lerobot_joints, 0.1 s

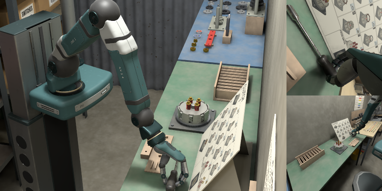R joints 8 38 123 -25 -39, 582 -80 24, 17 -40 -90, 93 38 0, 25, tips 15 25 124, 24 65 126, 6 65 125. Torso joints 663. Base. Camera 1182 -1097 1041, -50 71 -50, 83 56 -2
{"j1.pos": 7.7, "j2.pos": 38.1, "j3.pos": 122.6, "j4.pos": -24.8, "j5.pos": -38.6, "grip.pos": 26, "thumb_x.pos": 14.8, "thumb_y.pos": 25.3, "thumb_z.pos": 123.8, "index_x.pos": 23.6, "index_y.pos": 64.8, "index_z.pos": 125.7, "middle_x.pos": 6.3, "middle_y.pos": 65.1, "middle_z.pos": 124.9, "t1.pos": 663.1, "forward.pos": 0.0, "left.pos": 0.0, "turn_left.pos": 0.0}

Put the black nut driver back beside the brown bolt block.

{"j1.pos": 7.7, "j2.pos": 38.3, "j3.pos": 122.6, "j4.pos": -24.9, "j5.pos": -38.6, "grip.pos": 10, "thumb_x.pos": 14.8, "thumb_y.pos": 27.3, "thumb_z.pos": 123.8, "index_x.pos": 23.6, "index_y.pos": 62.8, "index_z.pos": 125.7, "middle_x.pos": 6.3, "middle_y.pos": 63.6, "middle_z.pos": 124.5, "t1.pos": 663.0, "forward.pos": 0.0, "left.pos": 0.1, "turn_left.pos": 0.0}
